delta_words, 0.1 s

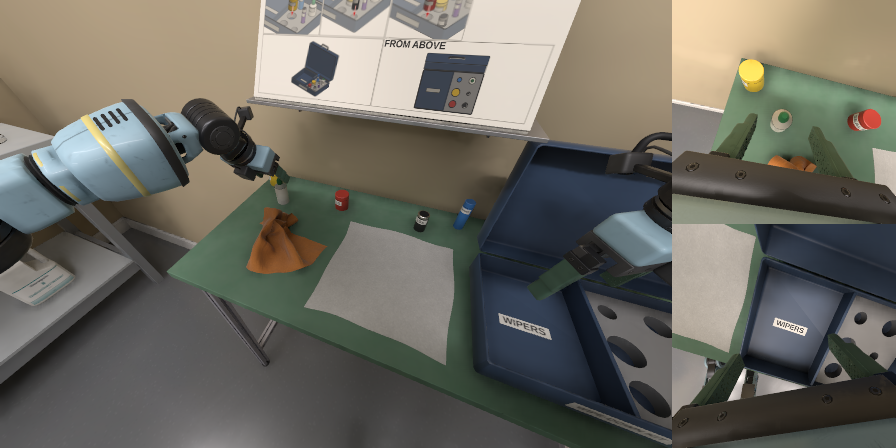R 329 268 163, -3 100 8, 99 1 17, 110. L -166 314 507, 23 80 55, 93 -1 -37, 68. Base. Head 0 44. Camera 418, 0 69 72, 100 0 0

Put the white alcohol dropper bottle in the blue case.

R right 0 L right 2 down 17 away 4
